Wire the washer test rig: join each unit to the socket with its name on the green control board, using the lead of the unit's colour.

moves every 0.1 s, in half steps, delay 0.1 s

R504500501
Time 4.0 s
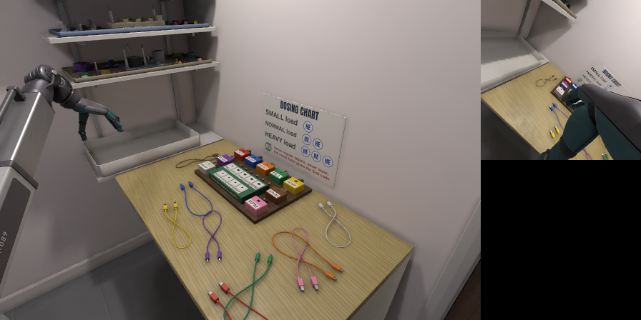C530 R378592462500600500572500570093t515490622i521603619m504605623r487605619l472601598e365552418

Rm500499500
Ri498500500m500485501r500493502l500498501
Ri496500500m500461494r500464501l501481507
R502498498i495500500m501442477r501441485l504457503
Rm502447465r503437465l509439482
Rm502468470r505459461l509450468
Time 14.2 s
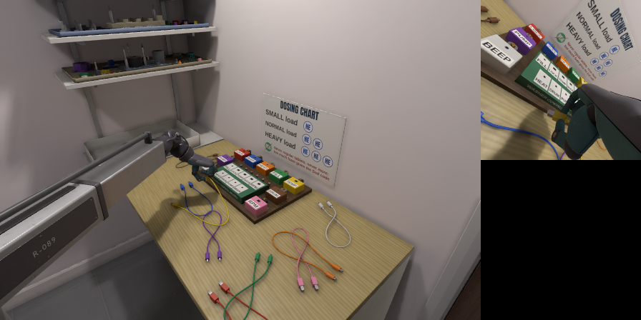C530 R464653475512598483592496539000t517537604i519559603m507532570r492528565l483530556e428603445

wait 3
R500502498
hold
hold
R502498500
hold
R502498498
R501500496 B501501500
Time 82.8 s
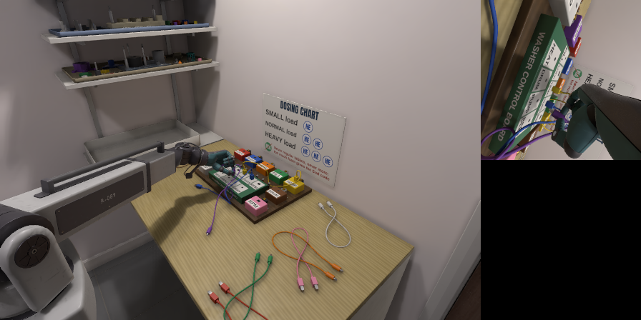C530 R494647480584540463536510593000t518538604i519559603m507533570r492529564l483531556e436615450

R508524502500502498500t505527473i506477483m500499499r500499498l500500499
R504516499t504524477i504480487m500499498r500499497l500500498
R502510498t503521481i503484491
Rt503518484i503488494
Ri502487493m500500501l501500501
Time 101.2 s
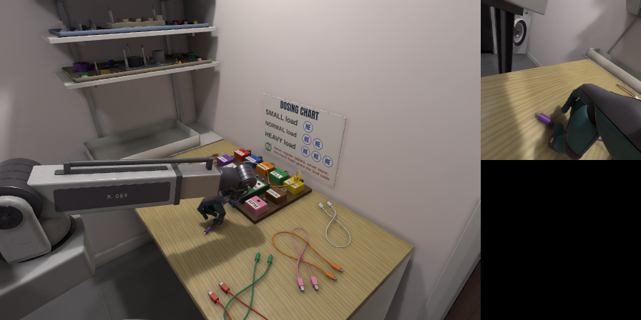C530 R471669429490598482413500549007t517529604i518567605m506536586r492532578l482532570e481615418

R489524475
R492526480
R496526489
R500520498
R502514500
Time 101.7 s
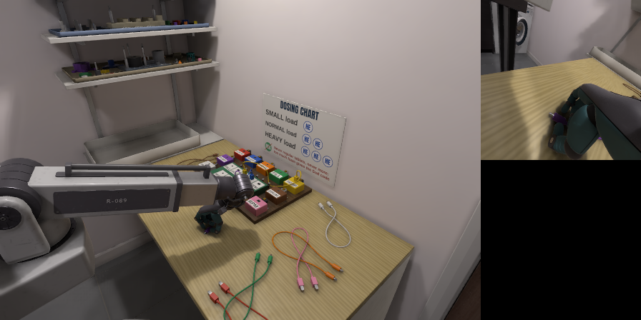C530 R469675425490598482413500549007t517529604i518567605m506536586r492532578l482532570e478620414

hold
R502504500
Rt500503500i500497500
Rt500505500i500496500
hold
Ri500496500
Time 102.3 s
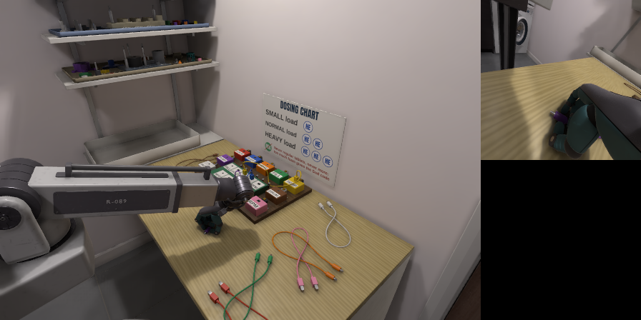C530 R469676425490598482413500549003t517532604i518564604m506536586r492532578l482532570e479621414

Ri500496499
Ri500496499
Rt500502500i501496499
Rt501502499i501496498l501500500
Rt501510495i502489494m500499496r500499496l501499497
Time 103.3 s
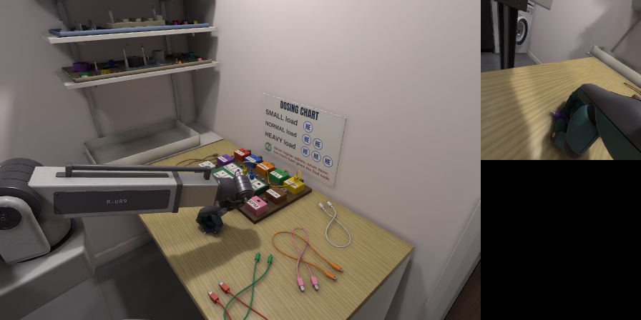C530 R469675425490598482413500549000t518536603i519558603m506534581r492530573l483531565e479621414

R502474500i501491494m501499496r500499496l501499496
R502466500m501499496r500499496l501500496
R502464500t502509494i500490494m500499496r500499496
R502472500m500499496r500499496l501500497
R502484500m500499496r500500496l500500498
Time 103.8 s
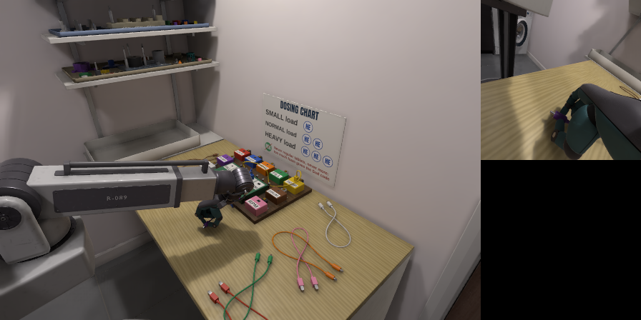C530 R469668425490598482413500549000t518536604i519559604m507532575r492529568l483530559e478615414

hold
R500498502m500500497r499500497l500501499
hold
R502500500
hold
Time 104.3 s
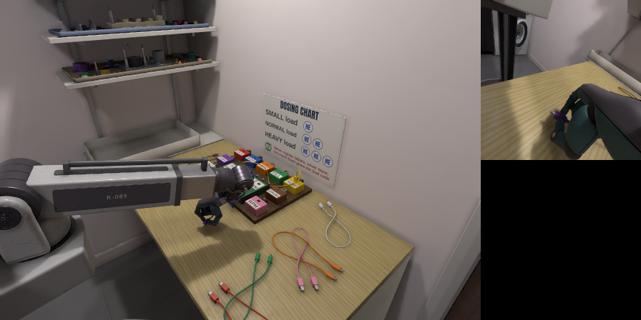C530 R469666425490598482413500549000t518536604i519559604m507532571r492528564l483531557e478613414

hold
R501492506500502498500t502514491i503486491m500501500r500501499
R501480513501504494500t502515490i503485490m500501499
R503460521505510487500t502517490i504484490
R503442530506516481500
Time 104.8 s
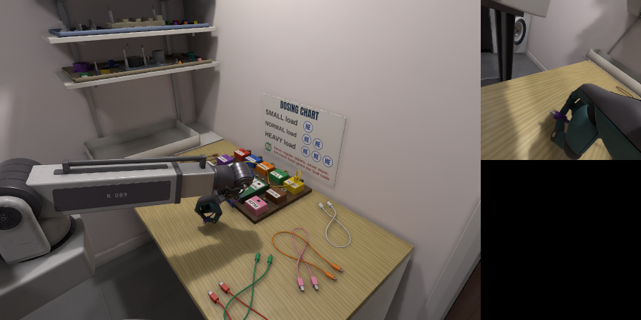C530 R469663427492598483414502551000t518536604i519558604m507533570r492529564l483531557e477611414

R504430538507520477500
R503426542510522476500t503520486i504482486
R503428542512522476500t503523483i505479483
R505432542512522474500t504526480i506477480
R510432547512522474500t505528477i507475477
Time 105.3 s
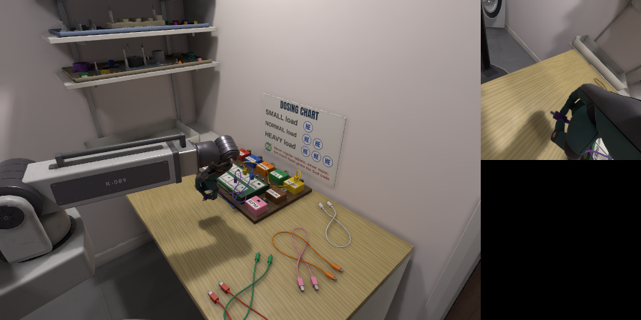C530 R470645437511599490427515566000t517537604i519558604m507533570r492529564l483531557e467592415

R512430554512524476500t506530472i507474475
R515428561513524478500t507531470
R515428567511524478500
R511430570509524479500
R505434575506524481500
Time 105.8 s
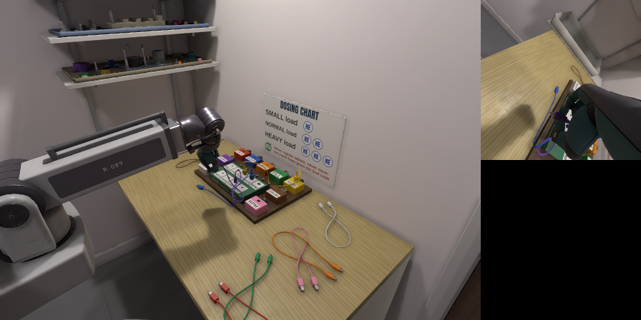C530 R474626452530595494447522582000t516537604i519557602m507533570r492529564l483531557e458576420

R502446579500524484500
R504460583495524487500
R505476585495524485500
R508490580498524483500
R508502574501522480500
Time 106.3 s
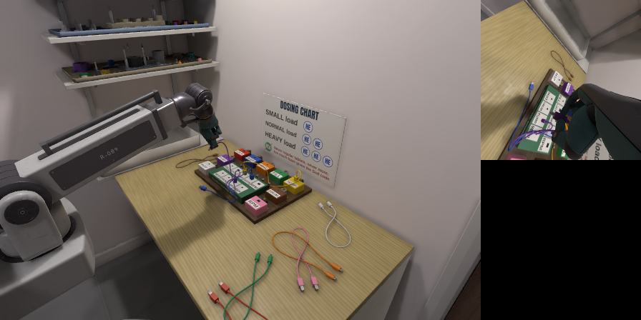C530 R476614473541590484470530591000t516537604i519557602m507533570r492529564l483531557e450566438

R509512568503522476500
R508520563505524477500t507531469i507475477
R508524563505524477500
R508528563506522475500
R510534566506522475500
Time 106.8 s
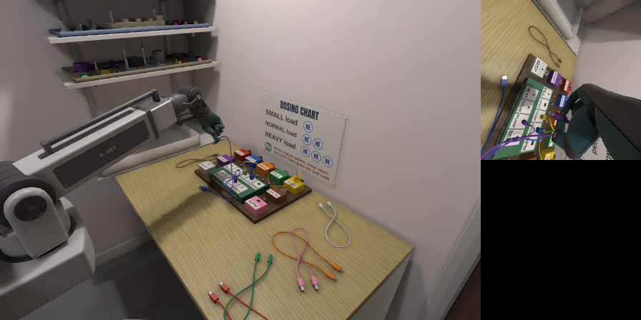C530 R478617490554581476497531595000t517537604i519557602m507533570r492529564l483531557e442570455

R510538566506522475500
R510540564505524477500
R508544563505524477500
R510546564505522477500i507475479
R510548564504522474500
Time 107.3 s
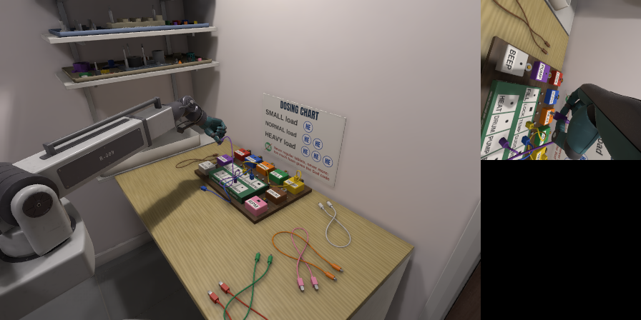C530 R481627508564569466523524594000t517537604i519557602m507533570r492529564l483531557e434582474

R510548564504524474500
R510548564505524477500
R512548564505524477500
R510548566505522477500
R510548564503522476500t507530471i506477482r500500498
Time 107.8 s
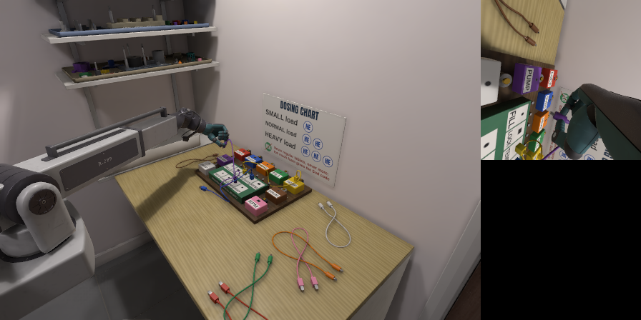C530 R483638524569556454548513587000t517537604i519557602m507533570r492529564l483531557e429600497

R510546556503520478500l501500500
R508544545504516482500t506530471
R506540528502510490500t506532468i507475479
R503536513501504496500
R502528502
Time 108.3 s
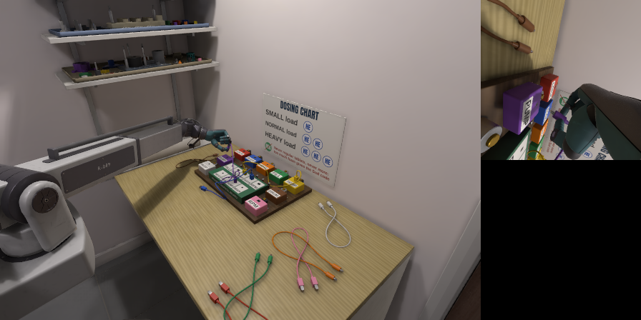C530 R485650536569547445561503579000t519537604i519557603m507533570r492529563l483531556e427617517

R502518498t504529472i506477483
R502508498t504526476i505480486m500499498r500499497l500500498
Rt503523480i504484490
Rt502519484i503487493
Rt501518485i503488493r499500500l501500500
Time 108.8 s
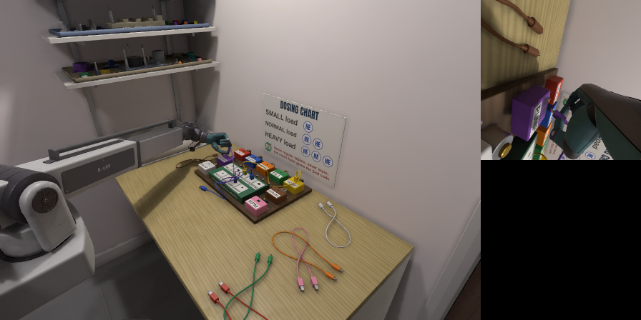C530 R485653536570547445561503579000t520537604i519558604m507532568r493528562l483531554e427621517

hold
Ri503485491m500501501l501500502
hold
R502502500495500505500
R502504500488500509500
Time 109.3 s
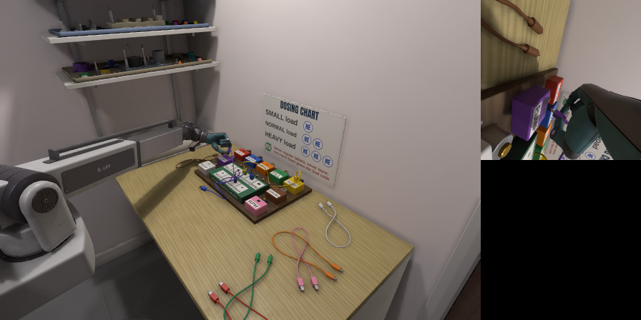C530 R485653536569547445561503579000t520538604i519559605m507532569r492528563l483531555e427621517

R502506500483502511500
R500508500483502511500t500517486r500501500l501500502
R500510500490500508500
R502510498497500505500
R502512498
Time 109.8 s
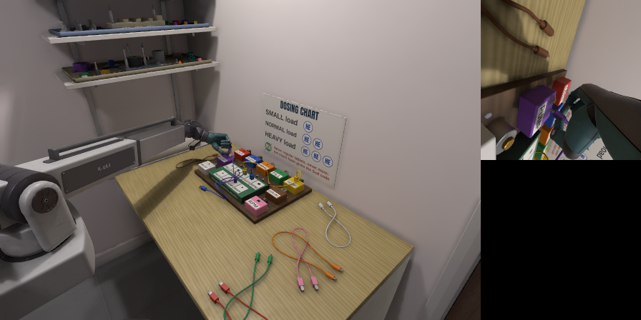C530 R485655536565546440560517578000t520538604i519559605m507532569r492529564l483531556e429620521

R500510500
R497508503
R495506503t501519484i503481487
R495506503t502522481i504478484
Rt503524478i505476480
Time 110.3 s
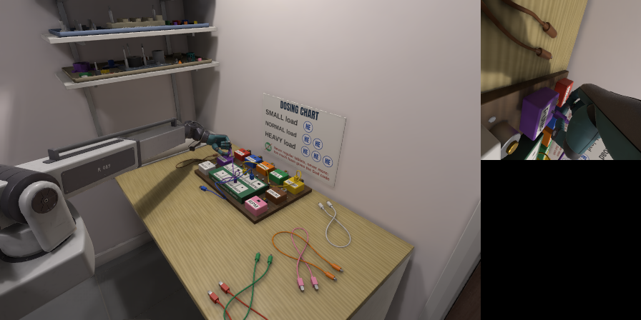C530 R484657536565546439561517578000t518538604i519560605m507532569r492529564l483531556e429621522

Rt504527474i506474476
Rt505529471i508472473
Rt505529469i508471472
hold
Ri508472473
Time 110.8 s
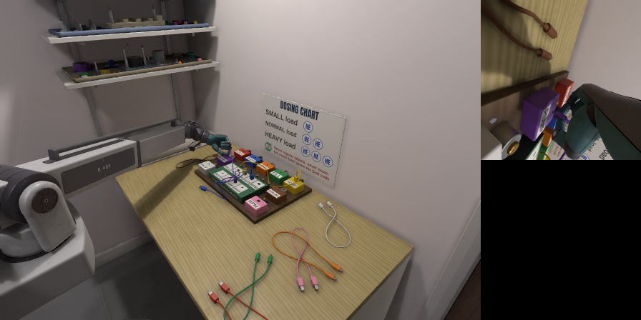C530 R484657536565546439561517578000t517538603i519559604m507532569r492529564l483531556e429621522

R495504503
R493504505
R493508505
R493510505t506530470i507473477
R496514501
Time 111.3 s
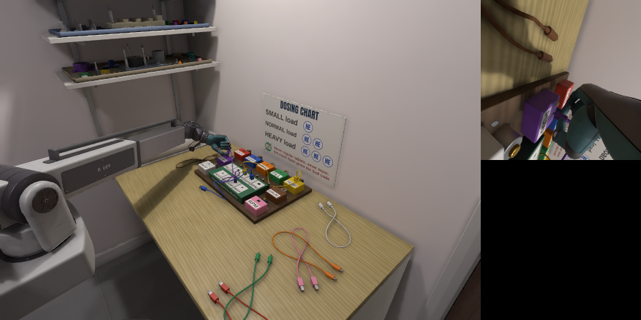C530 R484657537565546439561517578000t516538603i519558602m507532569r492529564l483531556e428622522

R496518501
R498518500
R500518500
R500514500
R500508500t509529473i508472473
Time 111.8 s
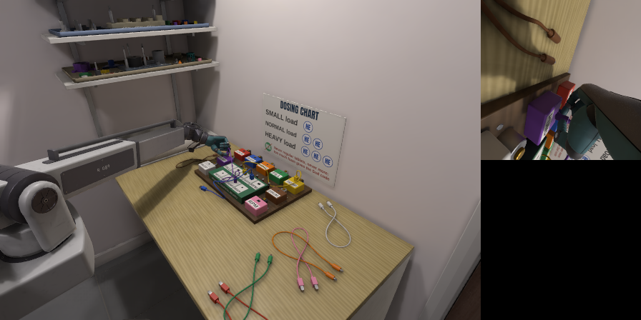C530 R483659537565546439561517578000t514538604i519559603m507532569r492529564l483531556e428623523

R502504500
R502502500
R502500498
hold
hold
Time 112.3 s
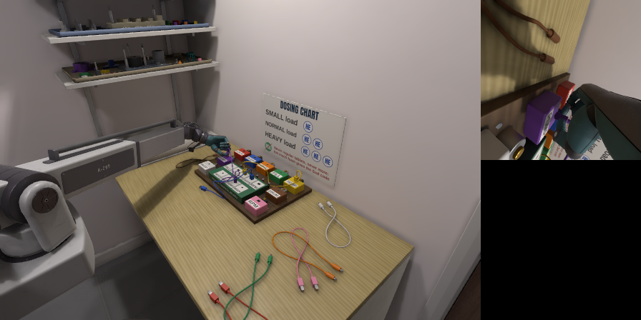C530 R483658537565546439560517578000t516538604i519559603m507532569r492529564l483531556e428622522

R500502498
hold
R499508496
R499512496
R501518496
R500522498
R500522498
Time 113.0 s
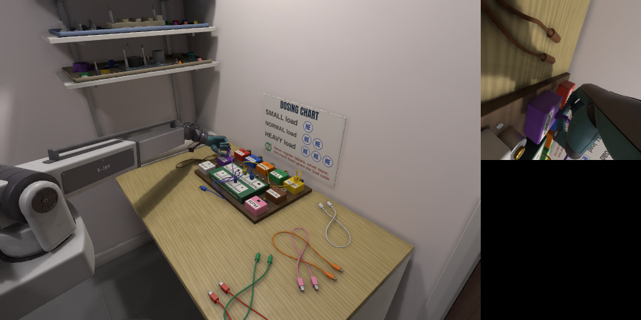C530 R483659537565546440561517578000t516539604i519559603m507532569r492529564l483531556e428623522

hold
R500514498
R500510498
hold
hold
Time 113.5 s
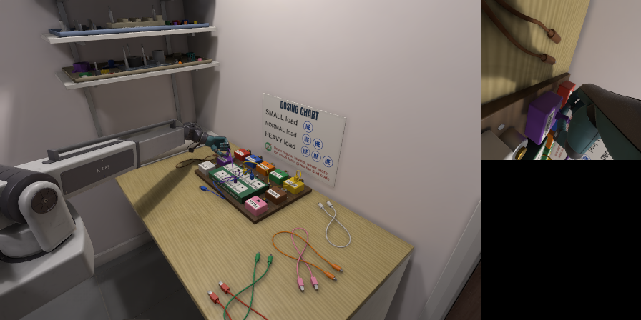C530 R483659537565547440561517578000t515539604i519559603m507532569r492529564l483531556e428623522

hold
Rt504517488i504483489r500500499
R500510498t500499500i500499500r500500499l500500499
Ri500501500r499500500l499500500
Rr499500500l500500501
R503504497t500499499i500501500r500500501l500500501
Rt501499500i500501500r501500500l501500500
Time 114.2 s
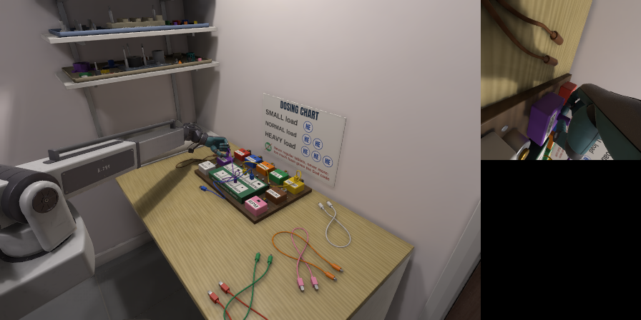C530 R482660537565546439560517578000t515537604i519560603m507532569r492529564l482531556e427624522

Rt500495501i499505501m500500501r500500501l501500501
Rt501491501i499508502m500500503r500500503l500500506
Rt502491501i498508503m499502511r499501510l500499507
Rt502496500i499507503m499501508l500501507
Ri499506502m499502508l500501504
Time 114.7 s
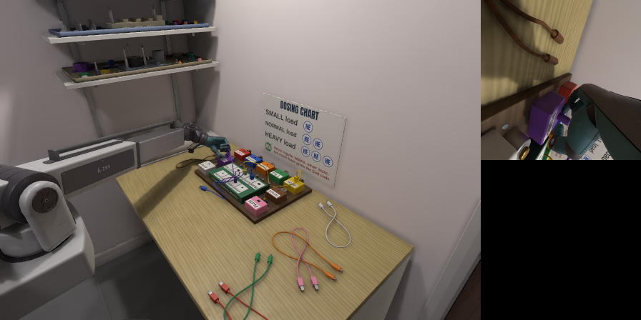C530 R483660537565546439560517578007t516528605i518566604m507533576r492529571l482530562e428624522

Rt501501499i499505502m500501503r500502505l500502507
R502502502t500501499m500501503
R499500504m500501503r500501503l500501505
R494494509m500501503
R486484515i500500501m500501503
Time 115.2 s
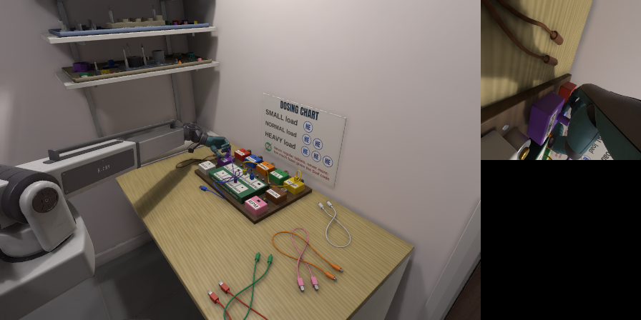C530 R482660537565546439560517578009t517529604i517572606m506535582r492531578l482532569e427624522

R478474515i500497499m500501503
R471464512i501495499m500501503
R464458506m500501503
R461454501
R467458492505502503500
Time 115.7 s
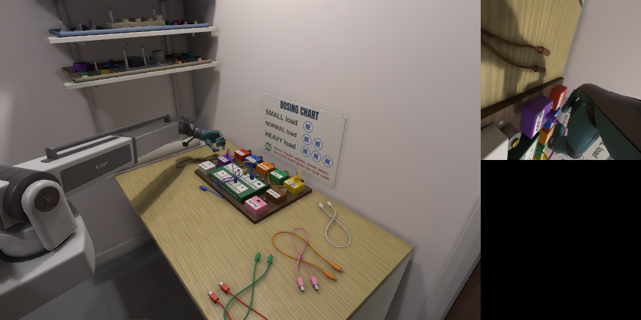C530 R474651541565546439560517578008t517529604i518568606m507536586r492531578l482532570e421617525

R482466481510504509500
R494476472516506512500
R504482466519506515500
R510488465519506517500
R512494466519506517500
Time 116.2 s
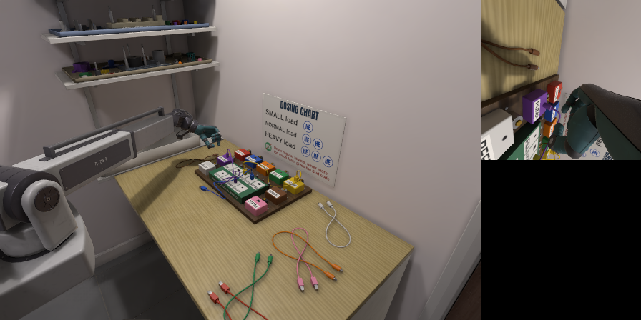C530 R471645535558559444562513577008t517529604i518567606m507536587r492531578l482532570e419607518

R510496474516506512500
R506498481510504509500
R504500491
R503500497502502502500
hold
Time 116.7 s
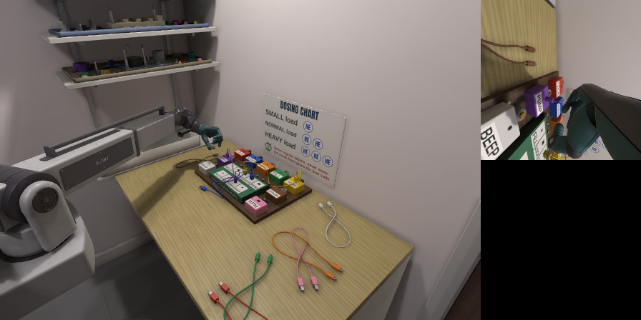C530 R472644530551569448563511577008t517529604i518567606m507536587r492531578l482532570e423602510

hold
B498503500
B492510500
B484520500
R496498499 B478529500
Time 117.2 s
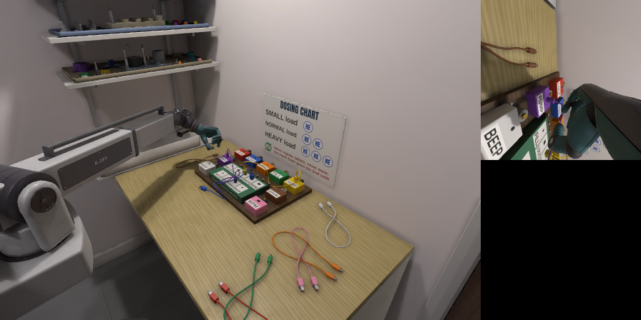C530 R469645530550569448564511576008t517529604i518567606m507536587r492531578l482532570e421602510

B476532500
B478530500
B483522500
B491512500
hold
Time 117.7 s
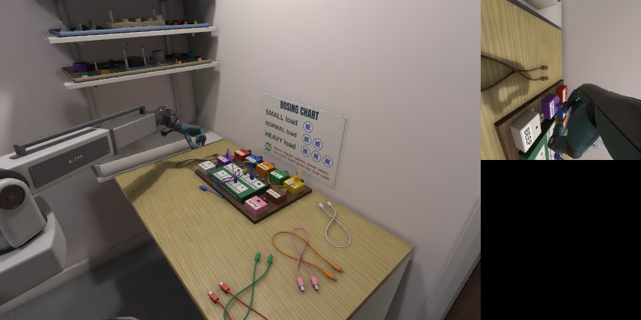C530 R450644533551569448564511576008t517529604i518567606m507536587r492531578l482532570e403602513

hold
hold
hold
hold
hold
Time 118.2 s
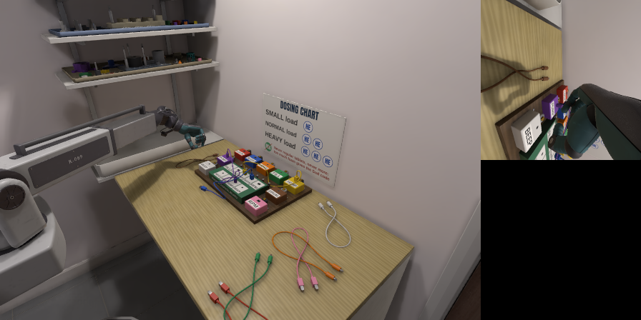C530 R451644533550569448564511576008t517529604i518567606m507536587r492531578l482532570e402602513

hold
R504500493503502503500
R506502485509502506500
R508504473514504511500
R512504466519506517500
R514506458524508520500
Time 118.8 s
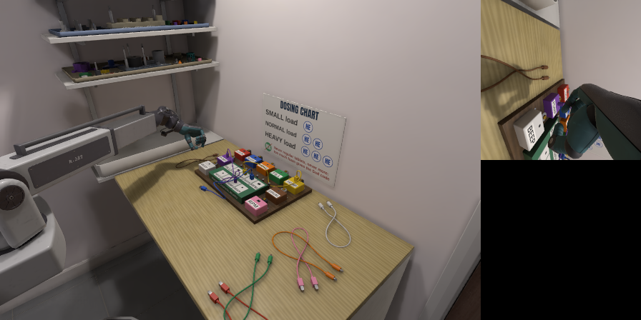C530 R451645530547574451565509576008t517529604i518567606m507536587r492531578l482532570e404601509

R515506454526508520500
R515506452526510520500
R515506454526510520500
R515508454526508520500
R515508452526508520500
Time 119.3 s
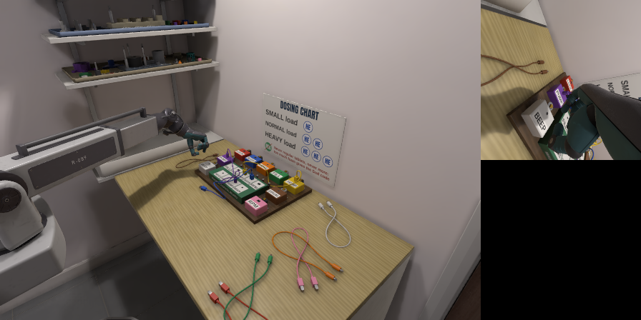C530 R454647519529590467569504572008t517529604i518567606m507536587r492531578l482532570e412598491

R516508450526508520500
R515508452524508520500
R515510452526510520500
R515510452526510520500
R515510452526508520500
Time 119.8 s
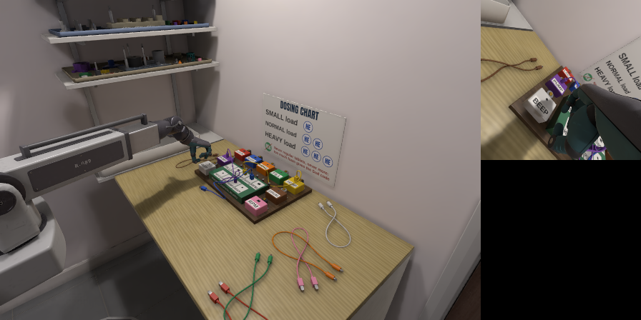C530 R456650508510599488574500567008t517529604i518567606m507536587r492531578l482532570e420598471

R515510452524508520500
R515510452526508520500
R515510452526508520500
R515512452526510520500l500500501
R513512452524510520500
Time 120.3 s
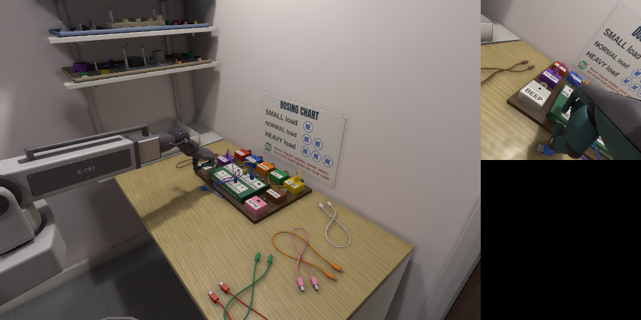C530 R459653496492599512579498561008t517529604i518567606m507536587r492531578l482532570e427601452

R513512454524508520500
R514516456524508520500
R513526462521508517500
R509536469516506512500
R506546483508502508500
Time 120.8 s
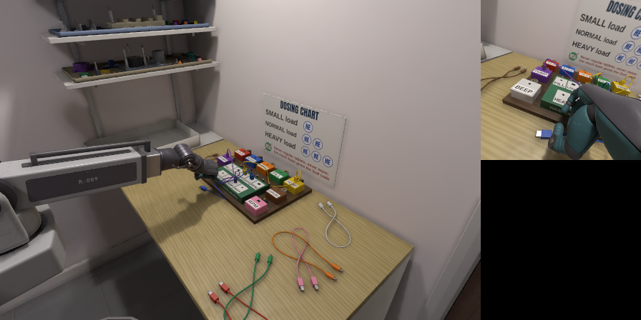C530 R461657485478591535584500554008t517529604i518567606m507536587r492531578l482532570e432608434

R504550493
R502540498502500500500
R500524500
R500512500
R502504500
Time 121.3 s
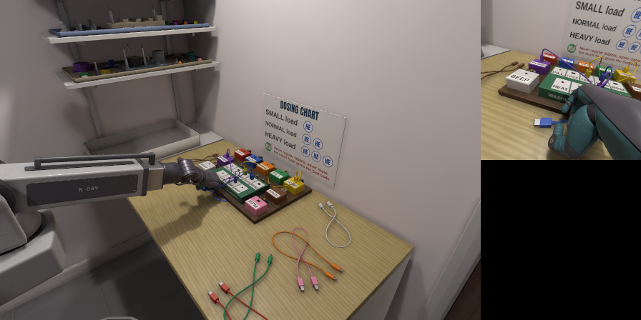C530 R461667483475589539584499554008t517529604i518567606m507536587r492531578l482532570e433617431

R502502500
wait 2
Rl500501501
Rt500498500i499501500
R496504507
R491510514i500501500
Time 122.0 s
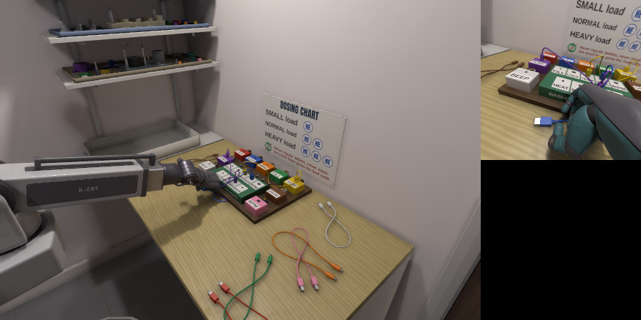C530 R461667483476589539584500554008t517529604i518567606m507536587r492531578l482532571e433618431

R485518521498500502500
R484522525
R488526518
R496528509500498500500
R501522504
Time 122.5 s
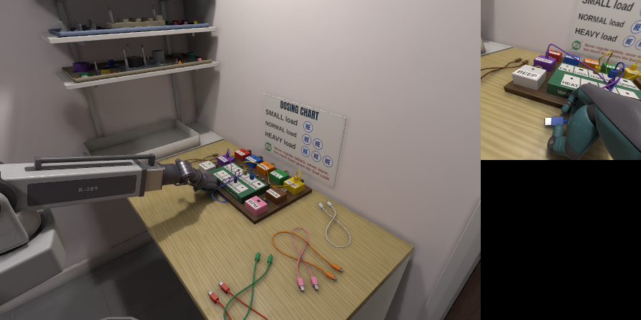C530 R458672487475589538584500554010t517527604i518568606m507536587r492531578l482533571e431621435

R502514502t500501500i500498499
R503512503t500503500i500497499l501500500
Rt501508497i501491496m500499497r500499497l501499497
Rt502515494i503486493m500498496r500499496l501499496
R503506503t502521490i504480488m500498496r500499496l502499496
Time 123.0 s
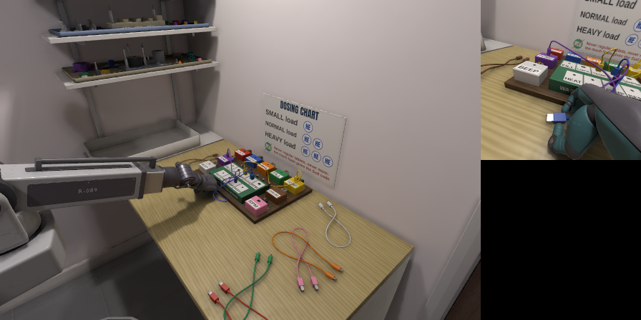C530 R458674488476589539584499554005t517530603i518564604m507535585r492531578l482532570e431624436

Rt502519491i504483489m500498496r500499496l502499496
R502500500t502519490i503484490m500499496r500499496l502500496
R502498500t502520488i503483489m500499496r500499496l501499496
R502494500t502520487i504482488m500499496r500499496l501499496
R502486500t502521486i504481487m500499496r500499496l500499496
